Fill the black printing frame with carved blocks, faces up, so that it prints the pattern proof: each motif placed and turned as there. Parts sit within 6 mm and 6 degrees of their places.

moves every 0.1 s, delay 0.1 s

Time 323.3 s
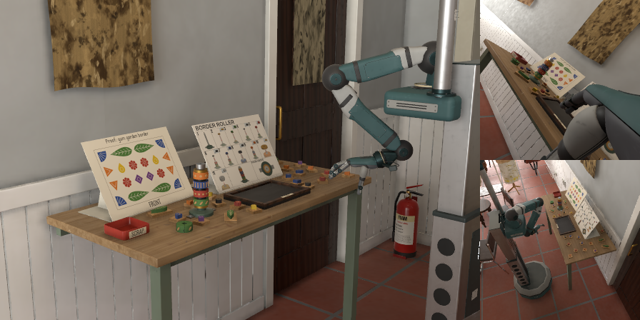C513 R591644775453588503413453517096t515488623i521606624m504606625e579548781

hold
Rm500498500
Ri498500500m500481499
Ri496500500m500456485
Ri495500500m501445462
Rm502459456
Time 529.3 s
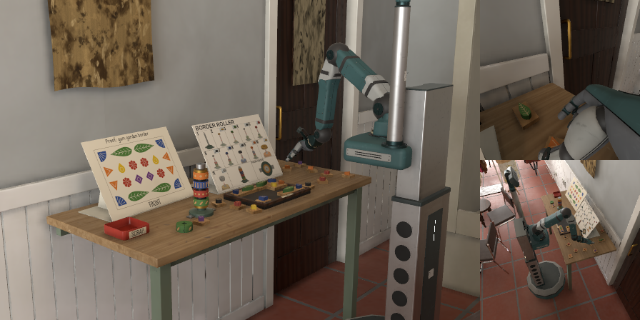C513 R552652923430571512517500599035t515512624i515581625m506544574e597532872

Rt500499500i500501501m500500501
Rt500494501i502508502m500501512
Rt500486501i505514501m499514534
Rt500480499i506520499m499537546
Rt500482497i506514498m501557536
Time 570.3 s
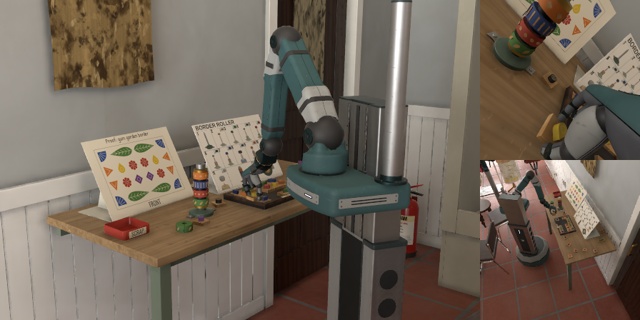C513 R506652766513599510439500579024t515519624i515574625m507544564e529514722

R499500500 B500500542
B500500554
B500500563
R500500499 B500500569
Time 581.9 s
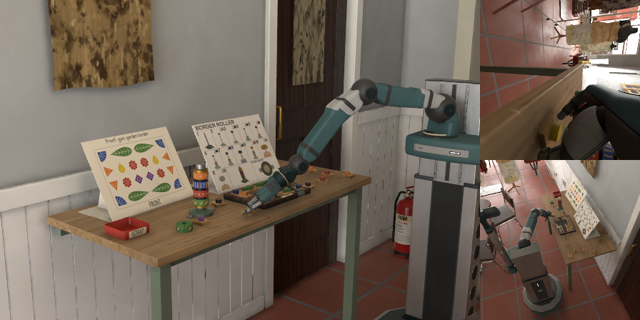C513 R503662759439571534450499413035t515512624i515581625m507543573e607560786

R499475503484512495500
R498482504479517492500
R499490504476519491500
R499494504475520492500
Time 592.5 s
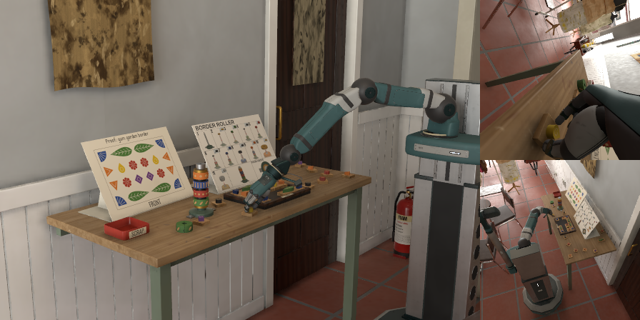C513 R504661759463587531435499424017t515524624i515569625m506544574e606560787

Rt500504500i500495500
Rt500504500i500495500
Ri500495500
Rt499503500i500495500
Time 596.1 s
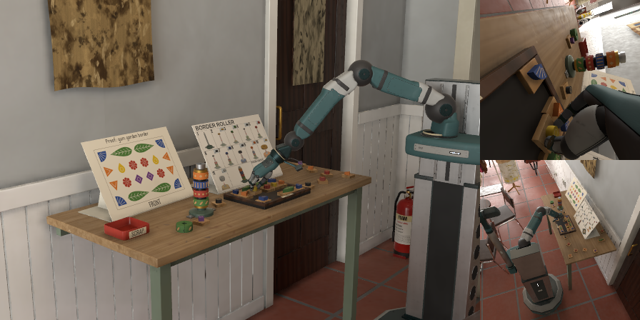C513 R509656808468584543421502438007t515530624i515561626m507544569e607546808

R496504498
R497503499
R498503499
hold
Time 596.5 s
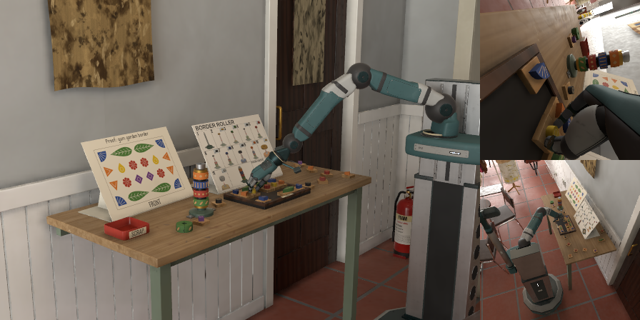C513 R507658807468584543421502438007t515530624i515561626m507544569e607548808

hold
hold
Rt501504499i500497499
Rt500501500i500499500
Rt500499500i500501500
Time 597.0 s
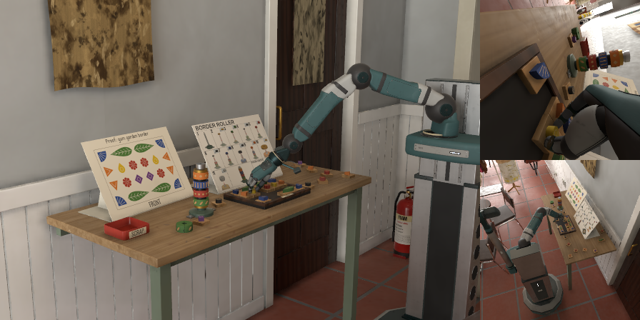C513 R507658807468584543421501438008t515530624i515561625m507544569e606548808

Rt500497500i500503500
Rt500497500i500504500
hold
Ri499504500m500500501
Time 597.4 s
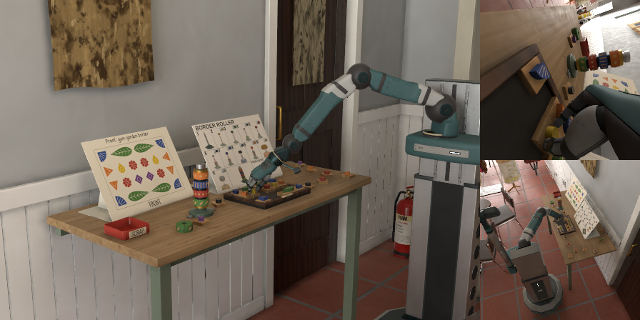C513 R507658807468584543421501438012t515526625i516564626m507544569e606548808

Rt500501500m500500502
R500499500t500501500i500501500m500499503
R500491501i500501500m500500502
R502482504499502500500m500500502
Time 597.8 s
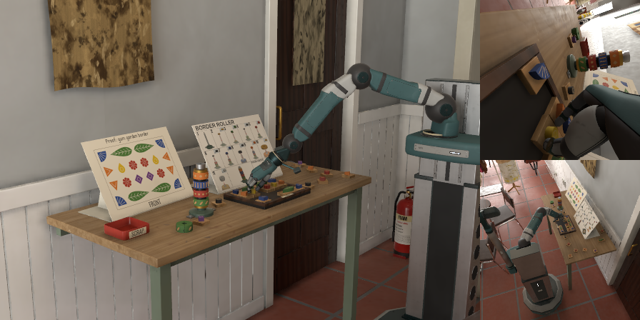C513 R507657807468584543421501438013t515527625i515566626m507543571e607547808

R511481520498506499500m500500502
R520485537497509498500
R526492546495512498500m500500502
R530497551495514498500
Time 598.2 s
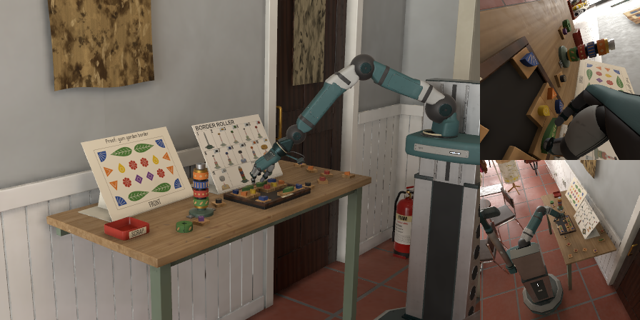C513 R515650820475587542414500449013t515527625i515567626m507543573e611538814

R534499552495515497500
R537499551495515498500
R540500550495516498500
R542500549494516498500
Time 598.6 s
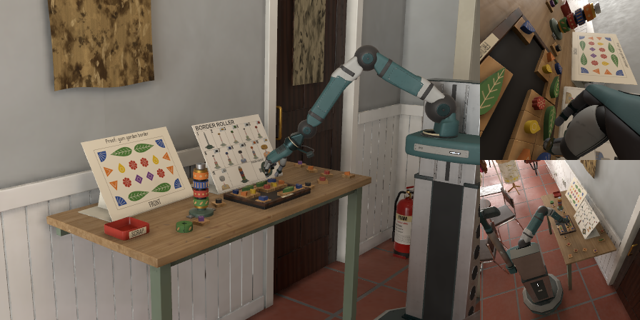C513 R532650841486591539405499469013t515527625i515567626m507543574e617530824

R543500547494516498500
R545500545494516498500
R548500542494517499500
R550500539494517499500
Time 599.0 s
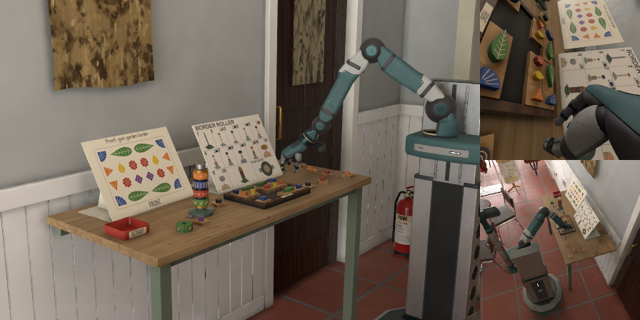C513 R552650859497595532400498494013t515527625i515567626m507543574e625524833

R549500535495516499500
R545500531495515499500
R535500523496512499500
R525500515497508499500
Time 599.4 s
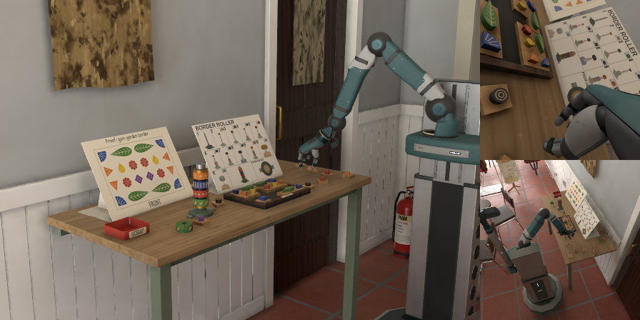C513 R570650870503597525401499515013t515527625i515567626m507543574e631520838

R513500509
R505500504
R501500502500500500500
R500500501
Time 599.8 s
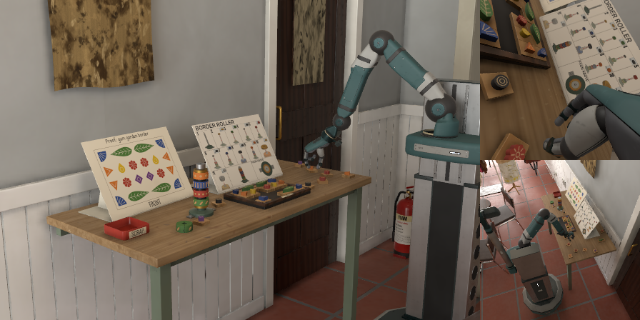C513 R574650873505597524402500520013t515527625i515567626m507543574e633518840

B499500500
B490500500
B476500500
B462500500
B452500500
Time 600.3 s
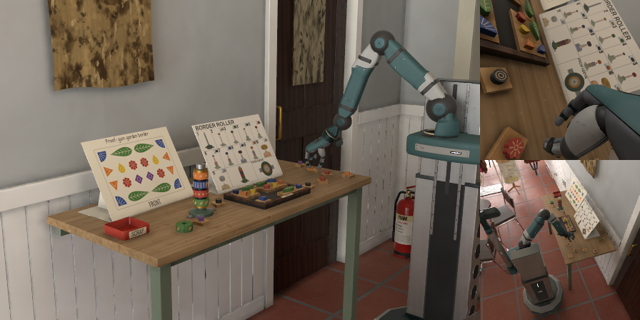C513 R577650876505597524402500520013t515527625i515567626m507543574e637518844

B449500500
B453500501
B463500501
B478500500
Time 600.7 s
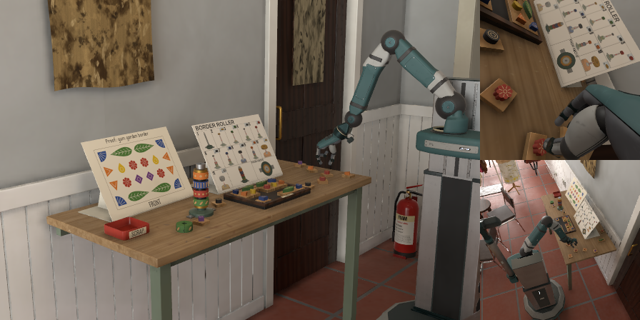C513 R593650894504597524402500520013t515527625i515567626m507543574e653518862

hold
hold
hold
hold
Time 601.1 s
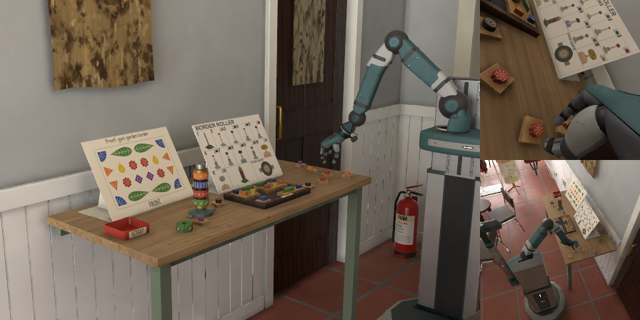C513 R595650896505597524402500520013t515527625i515567626m507543574e654518864

hold
hold
hold
hold
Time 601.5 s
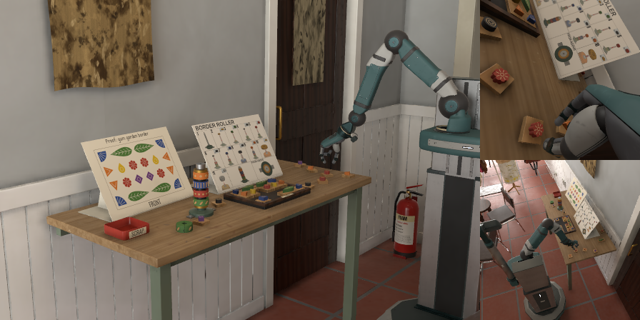C513 R595650896505597524402500520013t515527625i515567626m507543574e654518864

R498507499t500496500i500504500
R495514498500499500500t500495500
R495516498i500504500
R497516499
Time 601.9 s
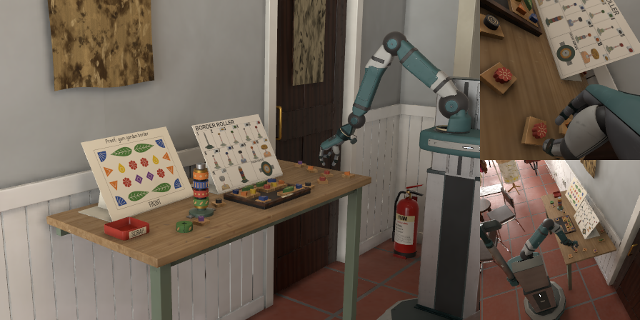C513 R594653896504597524402500519017t515524625i515570626m507543574e652521864

R499513499
R499511499
R500509500
R500506500
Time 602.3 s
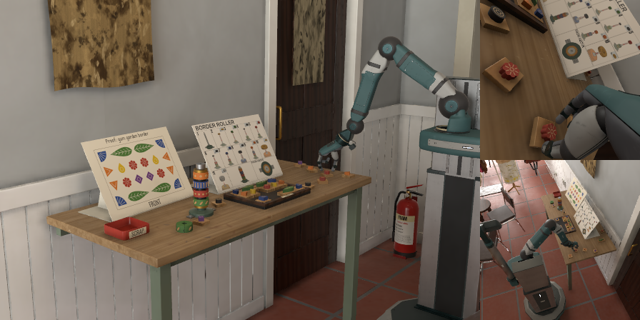C513 R593659895504597524402500519020t515522625i515572626m507543574e648525866

R500503500
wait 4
R500500499
hold
hold
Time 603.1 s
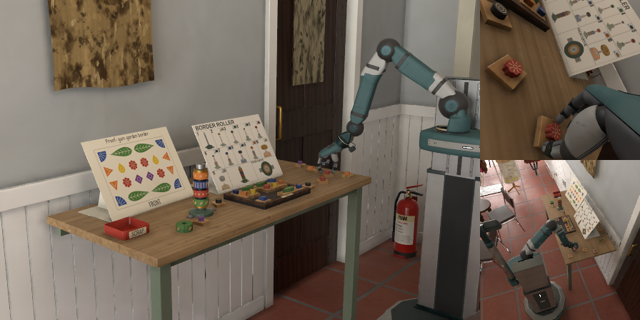C513 R593661895504597524402500519020t515522625i515572626m507543574e647527866

hold
Rt500507500i500494500
hold
Rt500506500i500494500
Rt500505500i500494500
Rt500505500i500496500
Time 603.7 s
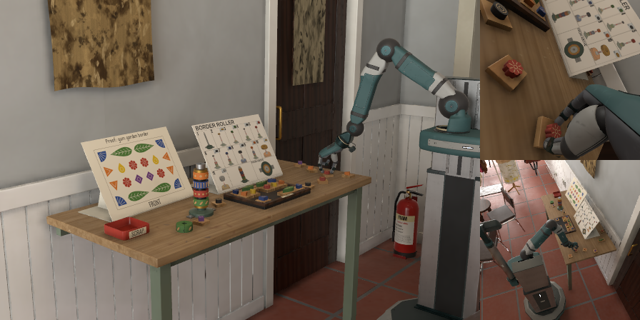C513 R593661895504597524402500519012t515528625i515567626m507543574e647527866

Rt500503499i500496499m500500499
R500495500t500504498m500500497
R500487500i501496498
R494478497500499500500m500500497
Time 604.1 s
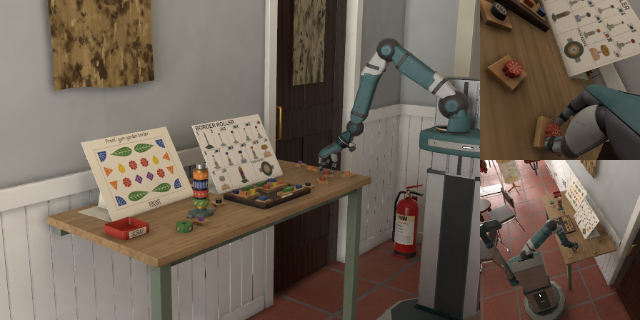C513 R593660895504597524402500519010t515529625i515565626m507543573e648526866

R483472492500497500500m500500497
R469476485500495500500
R456487478499493500500
R449495472499492500500
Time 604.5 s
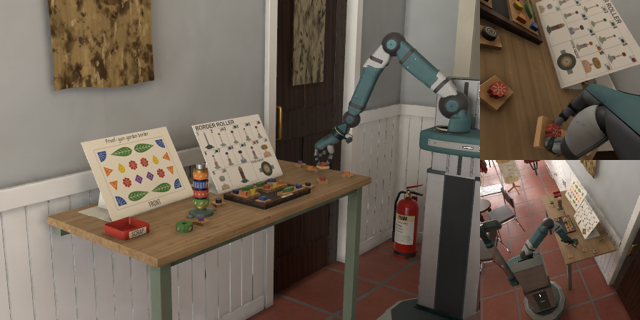C513 R586650892503597524401499514010t515529624i516565625m507544569e651521861

R449498468499491500500
R451499465500491501500
R453499463499492501500
R454500460499492501500
